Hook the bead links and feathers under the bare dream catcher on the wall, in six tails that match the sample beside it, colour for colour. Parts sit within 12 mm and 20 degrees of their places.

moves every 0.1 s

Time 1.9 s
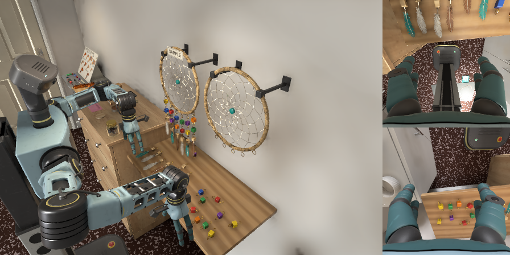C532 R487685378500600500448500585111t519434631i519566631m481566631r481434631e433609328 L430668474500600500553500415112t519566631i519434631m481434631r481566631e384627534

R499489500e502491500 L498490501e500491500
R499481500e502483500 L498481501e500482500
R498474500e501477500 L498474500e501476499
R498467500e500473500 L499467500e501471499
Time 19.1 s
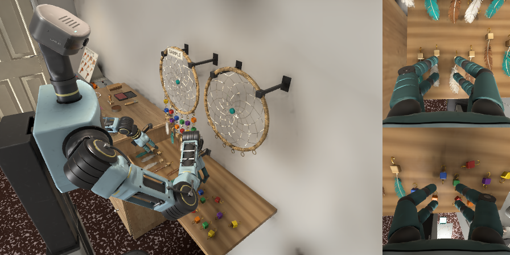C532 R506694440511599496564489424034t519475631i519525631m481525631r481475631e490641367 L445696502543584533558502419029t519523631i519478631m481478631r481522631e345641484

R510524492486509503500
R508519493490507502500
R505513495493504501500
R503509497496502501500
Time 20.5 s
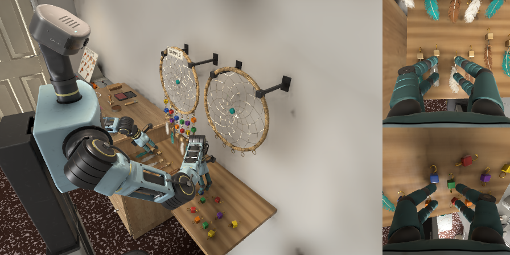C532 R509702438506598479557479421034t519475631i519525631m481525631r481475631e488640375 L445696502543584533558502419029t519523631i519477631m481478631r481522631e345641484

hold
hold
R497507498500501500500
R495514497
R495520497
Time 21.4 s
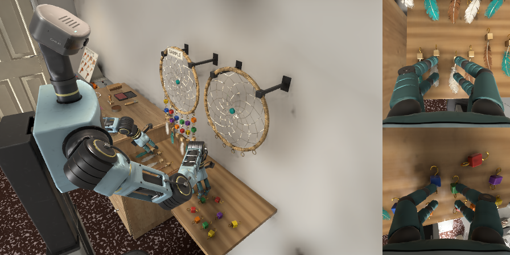C532 R508710438506598479557479420033t519476631i519525631m481525631r481475631e486642376 L445695502543584533558502419029t519523631i519477631m481478631r481522631e345641484

R496508503501500500500e499499504
R495509505503500502500
R494509507505500504500
R493510508508500506500t500492503
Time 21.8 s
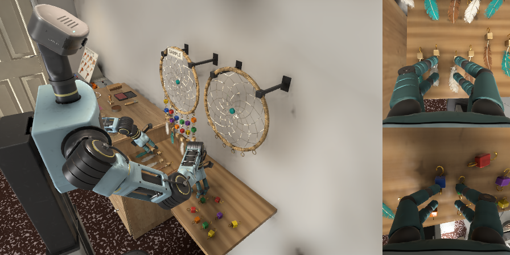C532 R506711440504599484557484419028t519480629i519525631m481525631r481475631e486642377 L444695502543584533558502419029t519523631i519477631m481478631r481522631e345641484

R492511509510500508500t500489504
R493511508510501508500t500493502
R494507508510500507500t500499500
Rt500502499
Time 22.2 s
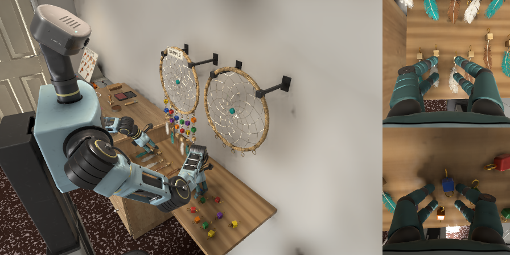C532 R504715444496600494558498418037t519472632i519525631m481525631r481475631e484644375 L445695502543584533558502419029t519523631i519477631m481478631r481522631e345641484

R497502502504500502500t500503499
hold
Rt500507500i500494500m500495500r500505500 L500500499
Rt500512500i500490500
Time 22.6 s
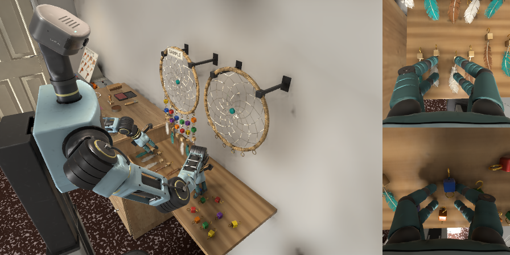C532 R503716444494600496558500418029t519477631i519523631m481523631r481477631e484644375 L445695502543584533558502419029t519523631i519477631m481478631r481522631e345641484

R499500499t500508500i500494500m500495500r500505500
Rt500506500i500494500m500495500r500505500
Rm500495500r500505500
Rt500502499i500498499m500498499r500502499
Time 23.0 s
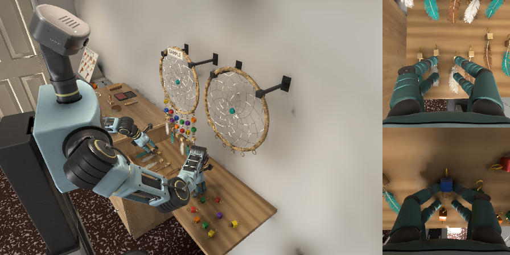C532 R503716444494600496557500418017t519484632i519517632m481517631r481483631e484644375 L445696502543584533558502419029t519523631i519477631m481478631r481522631e345641484

Rt500510496i500485494m500487495r500513495
Rt500517492i500475488m500477489r500523489
Rt500517492i500473487m500477489r500523489
Rm500486493r500514493
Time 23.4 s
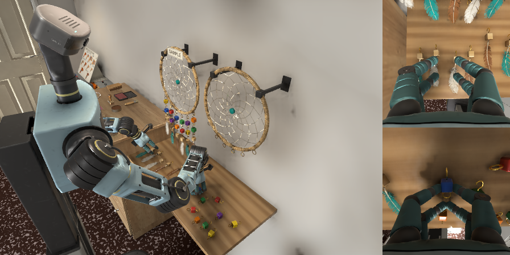C532 R503716444494600496557500418014t519486630i519516631m481506626r481494626e484644375 L445696502543584533558502419029t519523631i519477631m481478631r481522631e345641484

Rt500514494i500476489m500491495r500509495
Rt500513495i500478490m500492496r500508496
Rt500512496i500479491m500493497r500507497
Ri500480492m500494498r500506498
Rt500512496
Rt500511496i500482493m500495498r500505498
Rt500509497i500484494m500497499r500503499
R500491498501500499500t500508498i500486495m500500499r500500499
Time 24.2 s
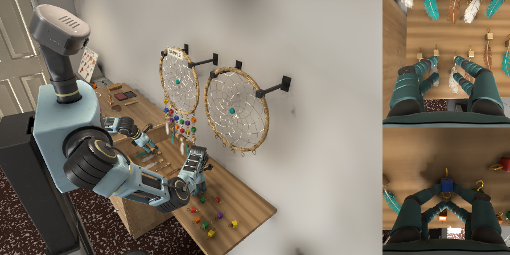C532 R503716444494600496557500418014t519486631i519516631m481506627r481494627e484644375 L445696502543584533558502419029t519523631i519477631m481478631r481522631e345641484

R502476497503500496500t500507498i500488496m500501500r500499500
R505460495508499489500t500506498i500489496m500502500r500498500
R509449491514499481500i500490497m500502501r500498501
R513442488520499473500t500505498i500491497m500503501r500497501e512499443
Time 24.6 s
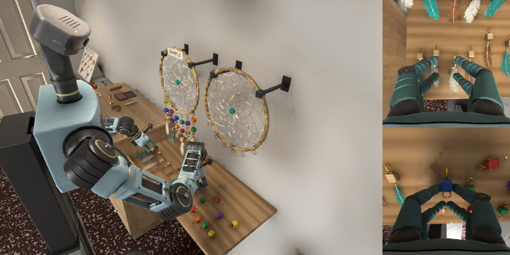C532 R505705444504600504558500419015t519485631i519517631m481508628r481492628e487645367 L445696502543584533558502419029t519523631i519477631m481478631r481522631e345641484

R516439486524499468500t500506498i500490497m500502501r500498501e510496439
R517437487526499464500m500501500r500499500e507493440
R518437488527499463500t500507497i500487495m500498499r500502499
R520436489527499462500m500497499r500503499
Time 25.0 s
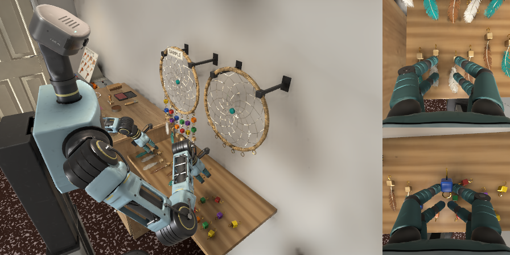C532 R511688440535589527559501419015t519485631i519517631m481510628r481490628e489643347 L445695502543584533558502419029t519523631i519477631m481478631r481522631e345641484

R521437491526498462500t500508497i500486495
R521441493524498465500t500509497i500485494m500496499r500504499e482504464
R521450497521499470500t500510497i500484494m500496499r500504499e476511475
R518464499515500478500t500509497m500497499r500503499e475515486
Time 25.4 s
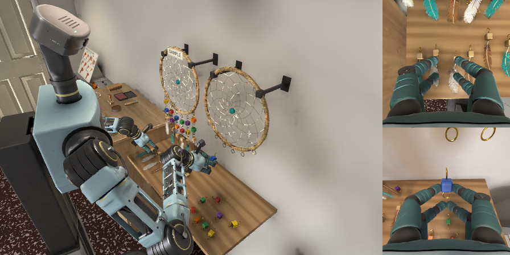C532 R519665439566554552561501421015t519485631i519516631m481507627r481493627e485643334 L445695502543584533558502419029t519523631i519477631m481478631r481522631e345641484

R514478501509500486500i500485494m500498499r500502499e482513495
R509489501t500507498i500488496m500501500r500499500e488509499
Rt500506498i500489496m500502501r500498501e494505500
Rt500505498i500490497m500503501r500497501
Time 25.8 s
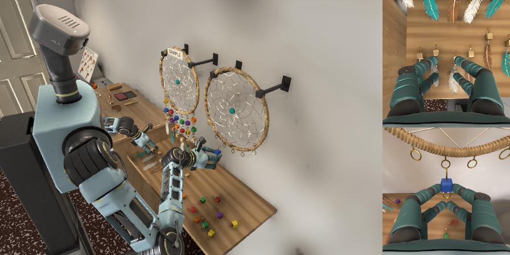C532 R523660439572542556561500421015t519485631i519517631m481507628r481493628e481646333 L445696502543584533558502419029t519523631i519477631m481478631r481522631e345641484

R499500499501500499500i500491497m500503501r500497501
hold
Rt500506498i500490496m500501500r500499500
Rt500508498i500486495m500496499r500504499
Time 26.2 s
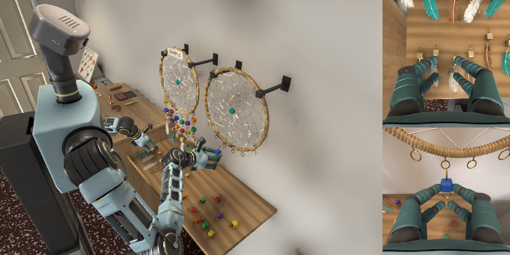C532 R523660439572541556561500421015t519485631i519517631m481510629r481490629e480647333 L445695502543584533558502419029t519523631i519477631m481478631r481522631e345641484

R500500500t500510497i500484494m500494498r500506498
R502501502m500494497r500506497
R505503505t500509497i500486495m500498499r500502499
R508503507t500506498i500489496m500502501r500498501
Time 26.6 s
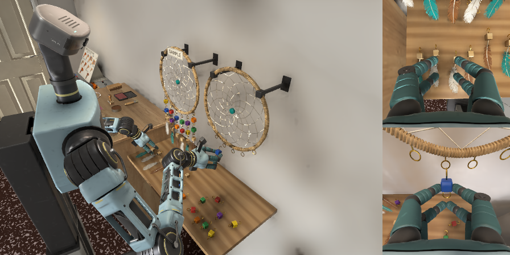C532 R524660440572541556561500421014t519485631i519516631m481507627r481493627e481647333 L445695502543584533558502419029t519523631i519477631m481478631r481522631e345641484

R509502508t500505498i500491497m500504501r500496501
R510500508t500504499i500492498m500505502r500495502
R508500507t500504499i500493498
R506501504t500505498i500491497m500501500r500499500
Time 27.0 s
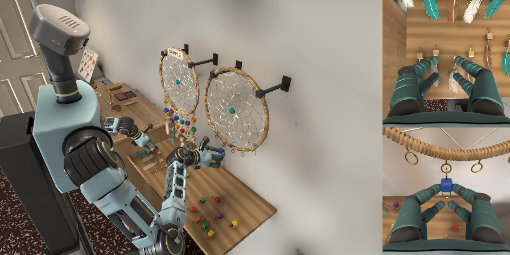C532 R528661443572541556561500421016t519485631i519517631m481511629r481489629e481647336 L445696502543584533558502419029t519523631i519477631m481478631r481522631e345641484

R503504502t500506498i500490497m500499500r500501500
R502506500i500490496
R500507499t500507498i500488496m500497499r500503499
R499507499
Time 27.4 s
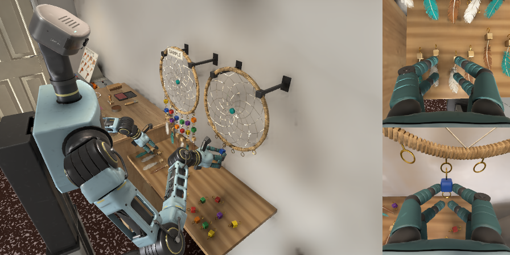C532 R529662444572541556561500421015t519485631i519517631m481510629r481490629e481648337 L445695502543584533558502419029t519523631i519477631m481478631r481522631e345641484

R499506499t500506498i500489496m500499499r500501499
R499504499i500490497m500501500r500499500
Rt500505498i500492497m500502501r500498501
hold
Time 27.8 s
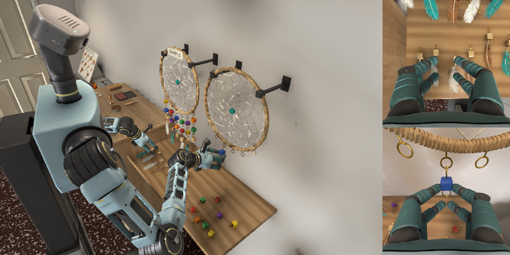C532 R529664444572541556561500421015t519485631i519516631m481509628r481491628e480648337 L445696502543584533558502419029t519523631i519477631m481478631r481522631e345641484

R499500499i500491497
Rt500506498i500490496m500499500r500501500
Ri500489496
Rt500503499i500494498
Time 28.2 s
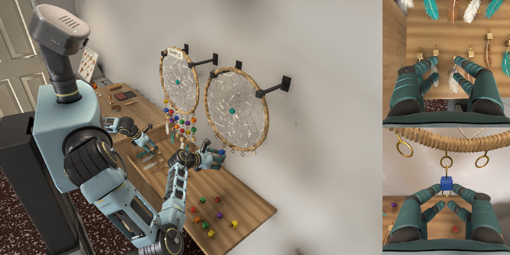C532 R529664444572541556561500421015t519485631i519516631m481509629r481490629e480648337 L445695502543584533558502419029t519523631i519477631m481478631r481522631e345641484

R500499499t499500500i500501500m500501500r500499500
Rt500498500i500503500m500503500r500497500
Rt500496500i500504500m500506500r500494500
R499499499t500499500i500501500m500502500r500498500
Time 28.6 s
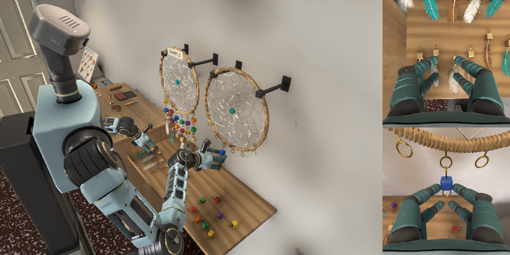C532 R529664444572541556561500421020t519483631i519519631m481512629r481488629e481648337 L445696502543584533558502419029t519523631i519477631m481478631r481522631e345641484

R497499497t500495500i500504500m500506501r500494501e502498498
R492500494t500493500i500506500m500510502r500490502e501498494
R486501489499500501500i500505500m500510502r500490502
R480505484496500505500m500508502r500492502
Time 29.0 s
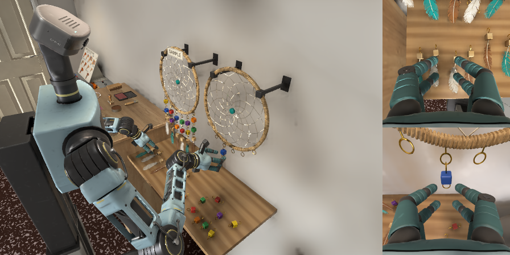C532 R526664442572541556561500421032t518476631i519524631m481521631r481479631e481648335 L445696502543584533558502419029t519523631i519477631m481478631r481522631e345641484

R477511481491501510500m500505501r500495501
R479520481484502518500
R482529482477503525500
R485535484473503530500e514497523
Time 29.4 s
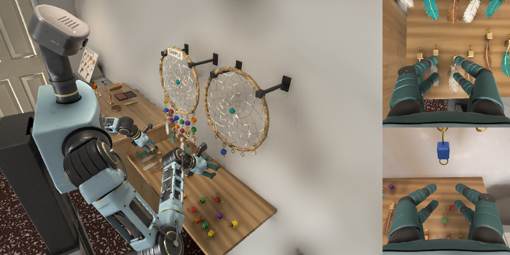C532 R520672435563564545559498420034t518475631i519525631m481525631r481475631e481647334 L445695502543584533558502419029t519523631i519477631m481478631r481522631e345642484

R486538485470502533500e516497531
R487538486470502535500e516497538
R488537487469502536500e513497543
R489537488470503536500e511497547
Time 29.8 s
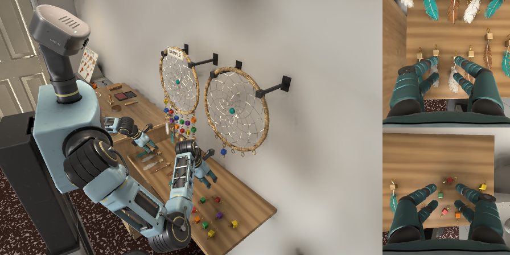C532 R516686430533593515559492420034t519475631i519525631m481525631r481475631e485647345 L445695502543584533558502419029t519523631i519477631m481478631r481522631e345642484

R490538489470502535500
R491536490473502532500
R493533492477502528500
R494527493483502521500
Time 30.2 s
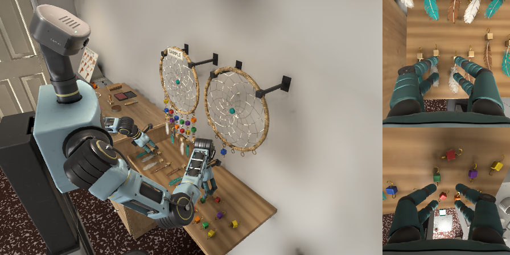C532 R512698427499599485561489421034t519475631i519525631m481525631r481475631e487645361 L445696502543584533558502419029t519523631i519477631m481478631r481522631e345641484

R496519495489501513500
R498511496
hold
hold
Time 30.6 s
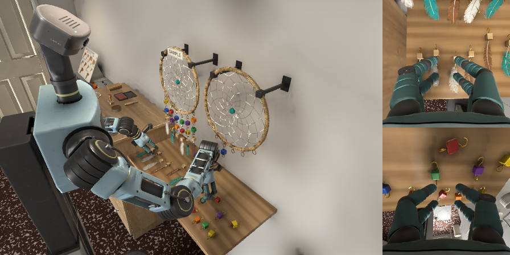C532 R512702426491597478561488422034t519475631i519525631m481525631r481475631e487644367 L445696502543584533558502419029t519523631i519477631m481478631r481522631e345641484

hold
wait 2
R498508500500501500500
R497515500
R497520500
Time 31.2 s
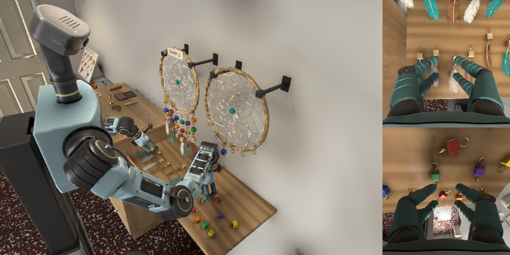C532 R511703426491597478561488422034t519475631i519525631m481525631r481475631e486644368 L445696502543584533558502419029t519523631i519477631m481478631r481522631e345641484

R499520500500501500500
R499517500
R499514500
R498510501
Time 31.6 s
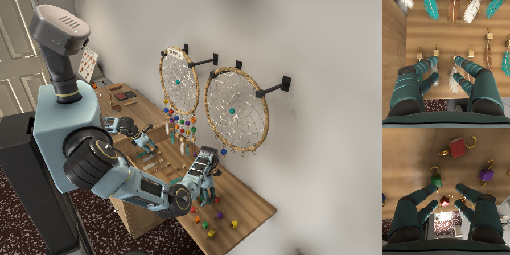C532 R511710426490597478560488421033t518475631i519525631m481525631r481475631e485645369 L445696502543584533558502419029t519523631i519477631m481478631r481522631e345641484

R496508502
R495509504501500501500
R494510507503500502500t500496501
R492510509504500504500t501493502
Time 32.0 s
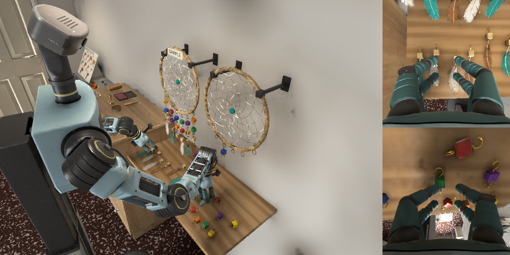C532 R510711428490598480560490421028t518481629i519525631m481525631r481475631e484645370 L444695502543584533558502419029t519523631i519477631m481478631r481522631e345641484

R491511510505500505500t501491503
R492509510505500505500
R492506508505500504500t500501500
R494504505504500502500
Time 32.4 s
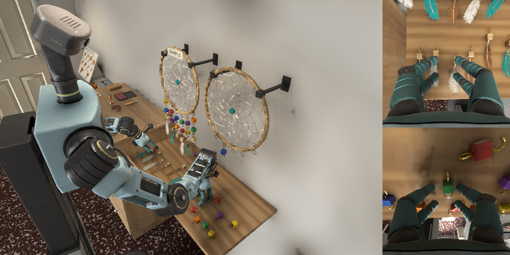C532 R507714431485598485560497420036t519472632i519525631m481525631r481475631e483646372 L445696502543584533558502419029t519523631i519477631m481478631r481522631e345641484

R496502502
hold
Rt500507500i500494500m500495500r500505500
Rt500511500
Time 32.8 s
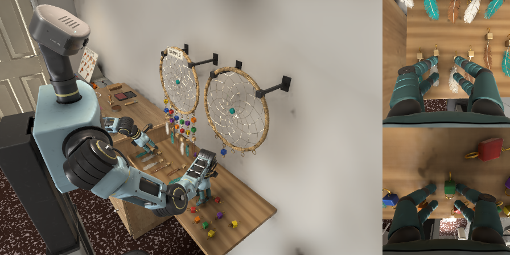C532 R506715432484598487560500420032t519476631i519524631m481524631r481476631e482647372 L445696502543584533558502419029t519523631i519477631m481478631r481522631e345641484

Rt500506500m500495500r500505500
Rt500506500i500494500m500495500r500505500
Ri500494500m500495500r500505500
Rt500502499i500498499m500498499r500502499
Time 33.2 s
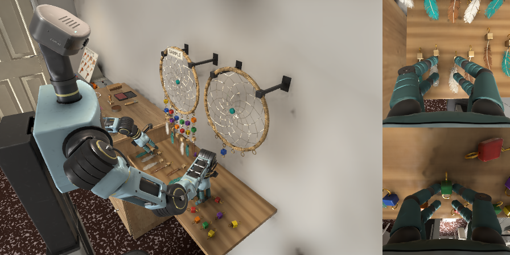C532 R506715432484598487560500420018t519484631i519518631m481519631r481481631e482647372 L445696502543584533558502419029t519523631i519477631m481478631r481522631e345641484

Rt500509496i500486494m500487495r500513495
Rt500516492i500476488m500478489r500522489
Rt500517493i500475488m500477489r500523489
Ri500475488m500485492r500515492
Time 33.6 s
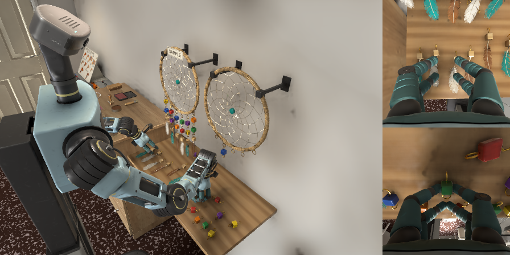C532 R506715432484598487560500420014t519486630i519516631m481506626r481494626e482647372 L445696502543584533558502419029t519523631i519477631m481478631r481522631e345641484

Rm500488495r500512495
Rt500514494i500477489m500490495r500510495
Ri500478491m500491496r500509496
Rt500513495i500479491m500492496r500508496
Rt500512496i500481492m500493497r500507497
Rt500511496i500482492m500494497r500506497
Rt500510496i500483493m500495498r500505498
